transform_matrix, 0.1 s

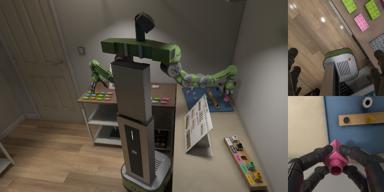R 562 -558 165, 3 -5 -100, 89 45 0, 8, tips 19 -12 146, 18 12 146, -18 10 146, -18 -11 146. L 78 543 214, 0 0 -100, 96 -30 0, 126, tips 18 74 147, 18 -74 147, -18 -74 147, -18 74 147. Base. Camera -964 -636 1061, 71 45 -54, 51 -86 -5
right matrix: -0.454 0.891 0.028 0.562 0.889 0.455 -0.047 -0.558 -0.055 0.004 -0.998 0.165; gripper: 0.008; thumb: 0.019 -0.012 0.146; index: 0.018 0.012 0.146; middle: -0.018 0.010 0.146; ring: -0.018 -0.011 0.146
left matrix: 0.297 0.955 0.002 0.078 0.955 -0.297 0.003 0.543 0.003 0.001 -1.000 0.214; gripper: 0.126; thumb: 0.018 0.074 0.147; index: 0.018 -0.074 0.147; middle: -0.018 -0.074 0.147; ring: -0.018 0.074 0.147
base: 0.000 0.000 0.000

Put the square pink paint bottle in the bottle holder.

right matrix: -0.454 0.891 0.029 0.539 0.890 0.454 -0.047 -0.567 -0.055 0.004 -0.998 0.166; gripper: 0.000; thumb: 0.018 0.003 0.138; index: 0.018 -0.008 0.136; middle: -0.018 -0.013 0.134; ring: -0.018 0.011 0.134
left matrix: 0.296 0.955 0.002 0.078 0.955 -0.297 0.003 0.543 0.003 0.001 -1.000 0.214
